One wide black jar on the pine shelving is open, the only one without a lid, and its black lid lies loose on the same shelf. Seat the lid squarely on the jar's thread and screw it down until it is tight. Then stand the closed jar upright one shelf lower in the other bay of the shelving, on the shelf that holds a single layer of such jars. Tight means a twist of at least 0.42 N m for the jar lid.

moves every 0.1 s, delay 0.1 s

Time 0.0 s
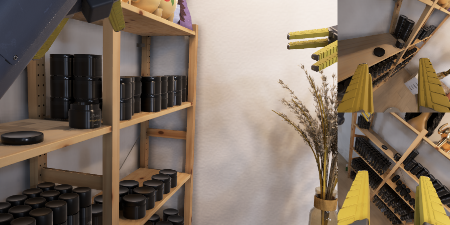C507 R584486480404527495483458589110e659549510 L462486393468544584579463549110e451532306

hold
R497502500500501498500 L501501504500502500500
R491506499499502496500 L502504510499504501500
R483511498497503492500 L503507519497507503500
R476517498496505488500 L504510529497511504500
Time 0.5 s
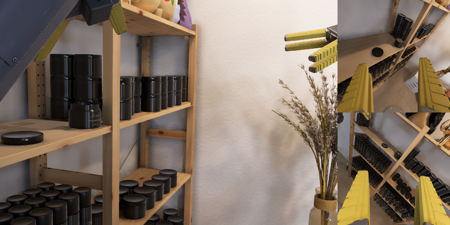C507 R581488480405532496483460590110e659548510 L463487396471544585581465547110e450532307

R472520497495506485500 L505513535497515505500
R469522496495507484500 L506514538496516506500
R469522496495508484500 L507514538496516506500
R469522497495509484500 L507514539497516506500
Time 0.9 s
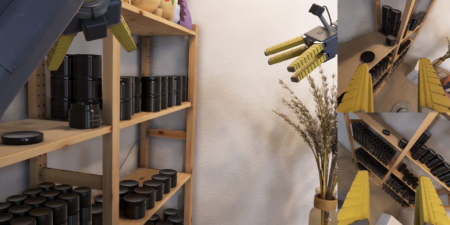C507 R569497478415552502484470594110e653540509 L465493412486548586592474529110e448535317

R469522497495509485500 L506514538498516506500
R469522496494508485500 L506514538498516506500
R470521496494508485500e469482493 L507514538498516506500
R470521496495509485500 L506514538498516506500
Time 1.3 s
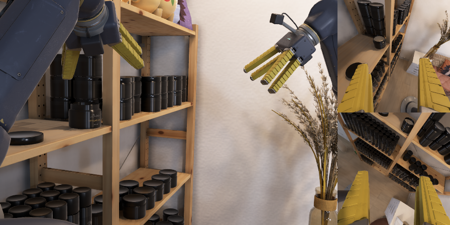C507 R555507477431572506490482598110e643531506 L468499429503551586599484506110e446538330

R469521496495509485500 L505514538498516506500
R470521497495509485500 L505514538499516506500
R470521497495510485500 L500514539500516506500
R470521496495510486500 L492515541500515506500
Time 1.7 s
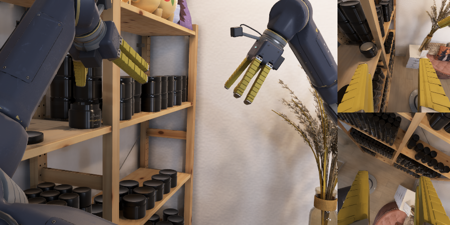C507 R541516475451587508501491600110e629523502 L470505446519555581598493482110e447540343

R470521495495510486500 L481515539500512505500
R470521496494510486500 L470514534500509504500
R469520496494510486500 L460511527500505502500
R470520496495509486500 L455509521
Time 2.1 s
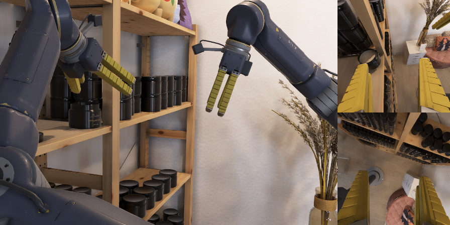C507 R528525473473596506515498599110e613517495 L459512462530557576593499464110e450540356

R471520496496509486500 L454507517
R473519496496509487500 L454507516
R478515497497508490500 L463505513
R484511498498506493500 L475503509
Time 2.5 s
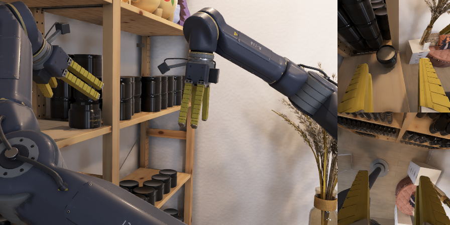C507 R516534471495600502528500596110e597513485 L440515469531557576593499463110e454536365

R491506498499503496500 L487501504
R496502499 L494500501500499501500
R500500500500500500500
hold
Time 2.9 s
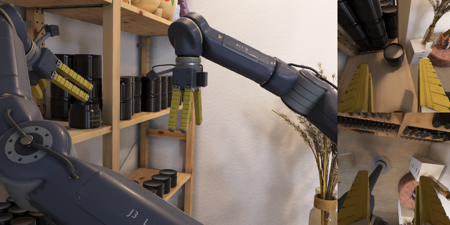C507 R512536470500600500532500595110e590512480 L435516471530557576593500464110e457533369

hold
L501502503
L504506508
L508513517
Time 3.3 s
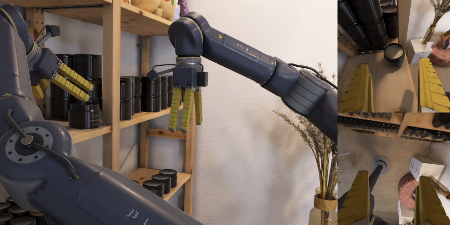C507 R512536470500600500532500595110e590512480 L435517472529557576593500464110e457534369

L511519526
L513522530
L512522529
R499500500 L511521527
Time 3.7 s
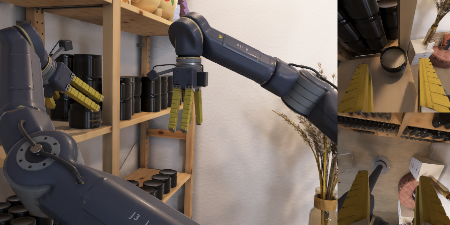C507 R512536470500600500532500595110e590512480 L440525483530558576593500464110e458538375

L510518525
R500500500 L508515520
L506511515
L503507509
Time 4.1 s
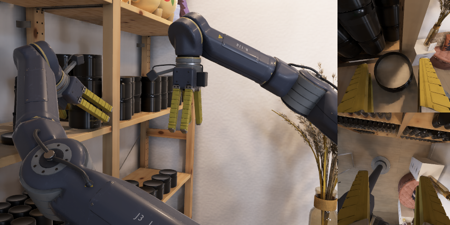C507 R512536470500600500532500595110e590512480 L444532493530557576593500464110e460542382

hold
L500501500
L500500500500500500460
L500500500500500500460
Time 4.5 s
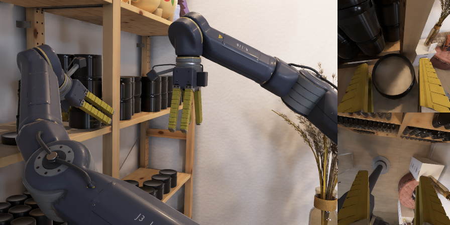C507 R512536470500600500532500595110e590512480 L444534495529557576593500464110e461543383

L500500500500500500460
hold
L500500500
L501500500500500500461
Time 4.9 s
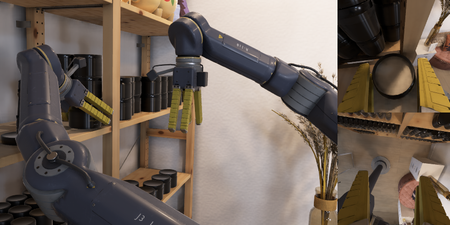C507 R512536470500600500532500595110e590512480 L444534495529557576593500464100e461543383

hold
hold
L499498500
L500493499
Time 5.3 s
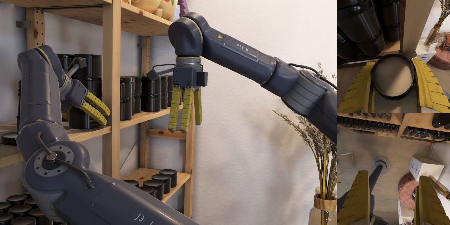C507 R512536470500600500532500595110e590512480 L444534495529557576593500464082e461544383

L501487499
L501484500
L500485500
L500491499
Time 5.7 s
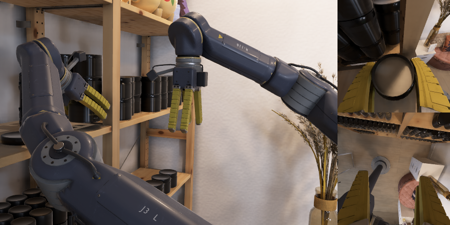C507 R512536470500600500532500595110e590512480 L444529495530557576593500464082e463540385

hold
hold
L500499500
L500499499
L498499494500498500500
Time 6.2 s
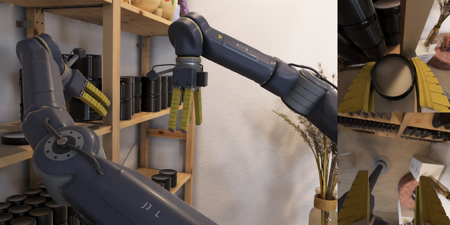C507 R512536470500600500532500595110e590512480 L444528495529557577593500464082e464538385

L495501487500495500500e485513484
L491502475500492500500
L489503466500489500500
L487503460500487500500
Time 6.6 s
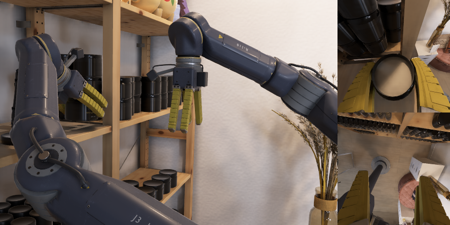C507 R512536470500600500532500595110e590512480 L442528489523557579596500471082e457543378

L487504460500488499500
L489507467500490499500
L493510476499492500500
L497510488499496500500
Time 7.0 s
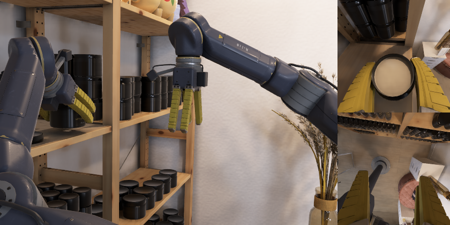C507 R512536470500600500532500595110e590512480 L437530473508557582599500490082e448551359

L499508496
L499505500
hold
hold
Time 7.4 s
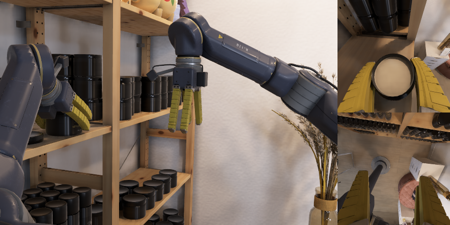C507 R512536470500600500532500595110e590512480 L436534469505557582600500494082e446553354

L500500500500500500525
L500501500
hold
hold
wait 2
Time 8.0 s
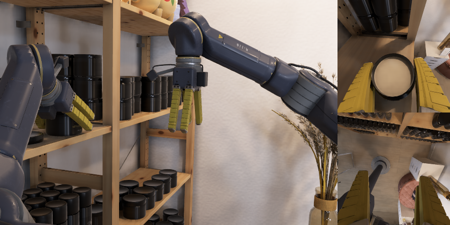C507 R512536470500600500532500595110e590512480 L436534469505557582600500493099e446553354

hold
L500497496
L499492489
L498483477
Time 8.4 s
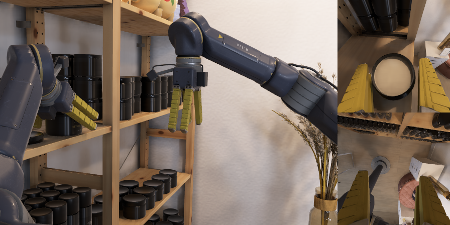C507 R512536470500600500532500595110e590512480 L436534469505557582600500494110e446553354

L497475465
L494474456499497500500
L491477453498493500500
L487485455497488500500
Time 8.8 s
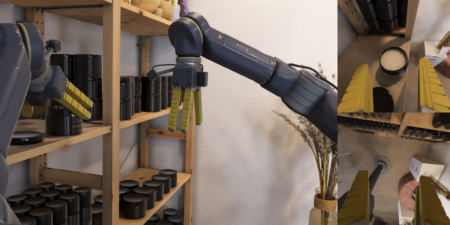C507 R512536470500600500532500595110e590512480 L435524454503557582600500496110e445549344

L484493460496484499500
L483499464496483499500
L484501467496483499500
L487502473496485499500
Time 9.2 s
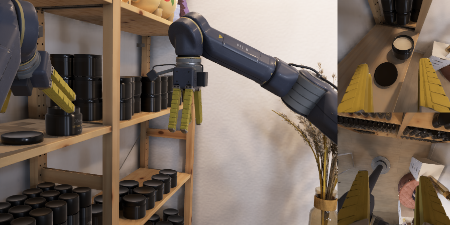C507 R512536470500600500532500595110e590512480 L429520436486561578598500518110e444545329

L491500481497489500500
L495500490498494500500
hold
hold
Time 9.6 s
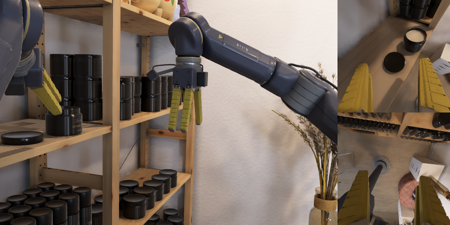C507 R512536470500600500532500595110e590512480 L425520427474564572594500534110e445543323

hold
hold
L499504504500500500494
L497508509
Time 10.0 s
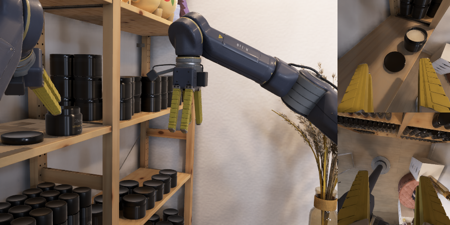C507 R512536470500600500532500595110e590512480 L425521427474564572594500534110e445543323

L494515517e497510513
L493520523
L492522525
L493521521
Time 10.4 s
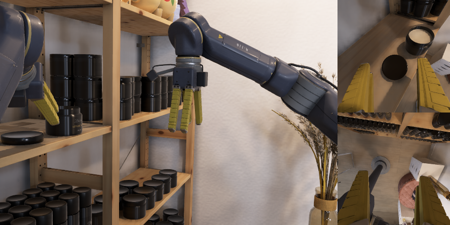C507 R512536470500600500532500595110e590512480 L422528435474565572594500534104e444546328

L496518514
L497513507
L499506502
hold
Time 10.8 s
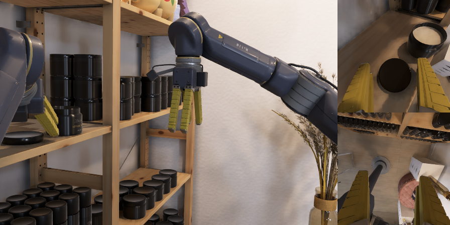C507 R512536470500600500532500595110e590512480 L420535441474565572594500534104e443550332

hold
L500500500500500500462
hold
hold
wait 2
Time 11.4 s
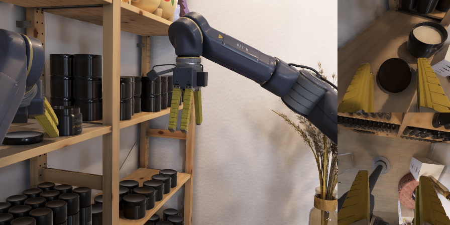C507 R512536470500600500532500595110e590512480 L420535441474564572594500534101e443551331

hold
hold
hold
L500499500
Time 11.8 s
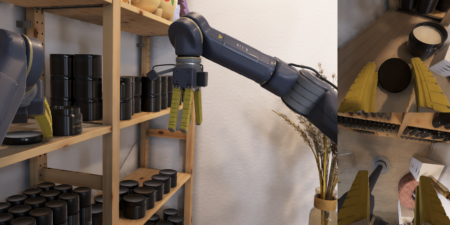C507 R512536470500600500532500595110e590512480 L420535441474564572594500534082e443551331

L500494500
L500488500
L500486500
L500487500
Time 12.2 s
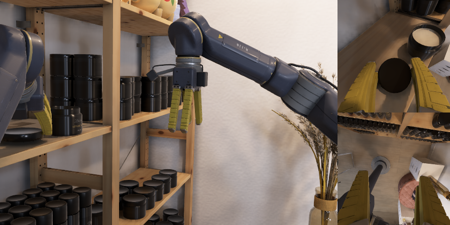C507 R512536470500600500532500595110e590512480 L420532441474564572594500534082e444549332

L500491500
hold
hold
hold
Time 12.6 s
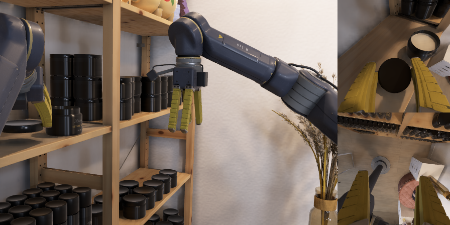C507 R512536470500600500532500595110e590512480 L420529441474565572594500534082e444546333

R500500500500480500494 L504493500
R500500500500460500500 L509485501
R501499500500454500500 L520476502
R500500500500454500500 L530471504500499500500
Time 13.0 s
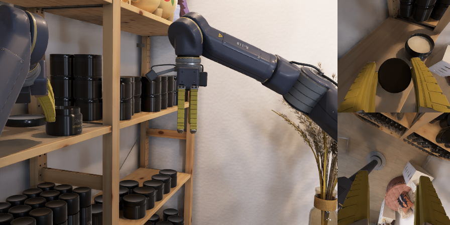C507 R512536470500600500494500600110e591511479 L423524441474564572594500534082e445544334

R500500501500453500500 L540476505
R500500501500453500500 L543487504500499500500
R500500500500454500500 L534495503500499500500
R500500500500454500500e501497499 L522499503
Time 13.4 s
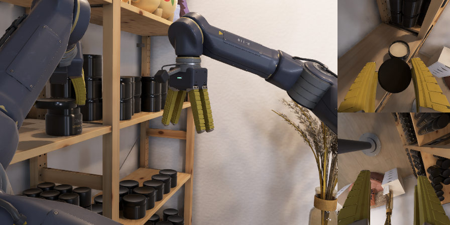C507 R512536470500600500430500571104e593507477 L440516443472564572593500536082e447537338

R500500500500453500500e501498499 L511500502
R500500500499453500500e501497498 L503500500500500500500
R500499500500453500500
R500500500500457500500
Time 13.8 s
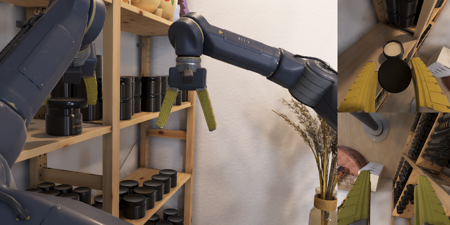C507 R512536470500600500400500507104e593506476 L444516444472564571593500536082e448535339

R500500500500474500500
R500500500500491500500
R500500500
hold
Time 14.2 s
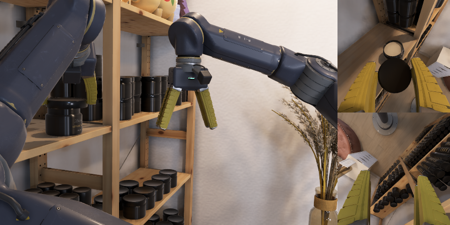C507 R512536470500600500403500474104e594504475 L444516444472564571593500536082e448535339

L500500501
L498500507
L495500514
L492500524
L489500531
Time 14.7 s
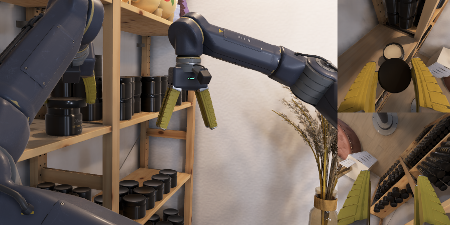C507 R512536470500600500403500474104e594504475 L442515448472564571593500536082e448535341

L487501536
L487502535
L489504529
L492506522
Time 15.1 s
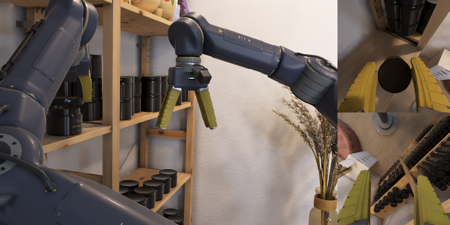C507 R512536470500600500403500474104e594504475 L437516463473565571593500536082e451533353

L495508512
L499509504
L500509499
L500508499
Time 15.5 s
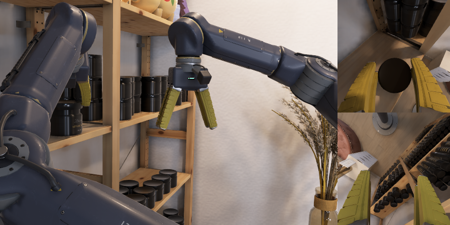C507 R512536470500600500403500474104e594504475 L435520467472564571593500536082e452535358

L500505500
hold
hold
L500500501500500500522
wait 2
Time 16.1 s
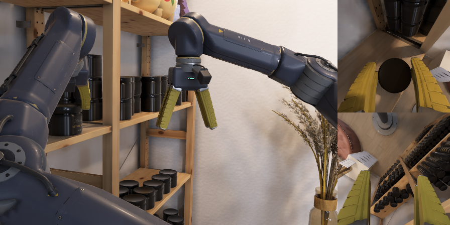C507 R512536470500600500403500474104e594504475 L435521467472564571593500536082e451537357

hold
hold
hold
hold
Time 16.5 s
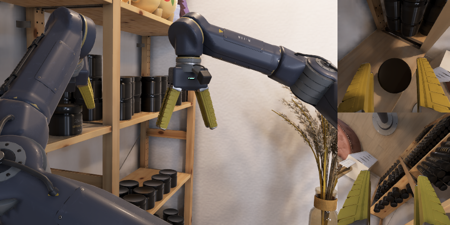C507 R512536470500600500403500474104e594504475 L435521467472564571593500536106e451537357

hold
L500502500502500501500
L500504500505500502500
L499507500510500504500
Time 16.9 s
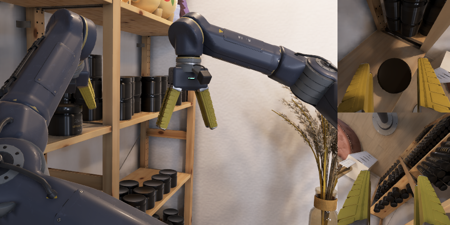C507 R512536470500600500403500474104e594504475 L435522467471562573593500536106e451538357

L499510500514500505500e487537487
L499511500516500506500
L499511500517500506500
L500511500518501506500
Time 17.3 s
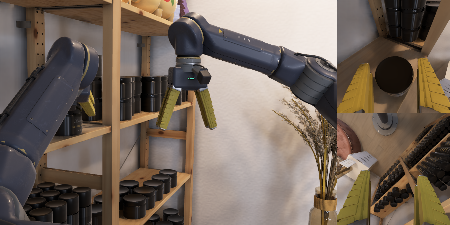C507 R512536470500600500403500474104e594504475 L435526467467543584593500537106e446551352

L500511500518501506500
L499511500518500506500
L500511501517500507500
L500510500515500506500
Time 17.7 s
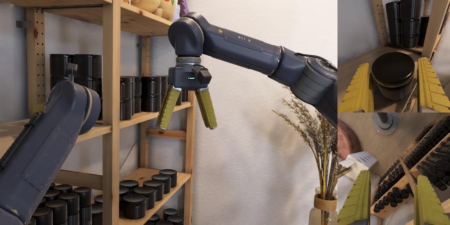C507 R512536470500600500403500474104e594504475 L435531467464517592593500537106e443570345

L500508500512500504500
L500505500508500503500
hold
hold
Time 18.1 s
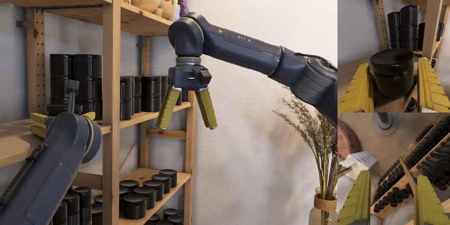C507 R512536470500600500403500474104e594504475 L435533467464501593593500536106e443583343

hold
L500500500500500500460
hold
hold
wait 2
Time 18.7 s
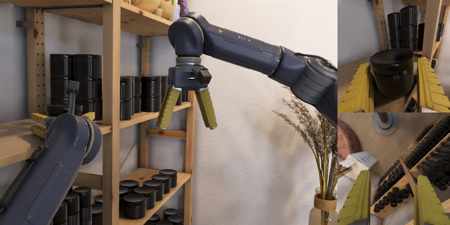C507 R512536470500600500403500474104e594504475 L435533467464500593593500536101e443583343

hold
hold
L500500500
L500497500
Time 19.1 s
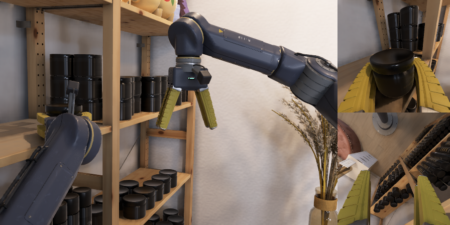C507 R512536470500600500403500474104e594504475 L435533467464500593593500536083e443583343

L500491500
L500485500
L500484500
L500488500
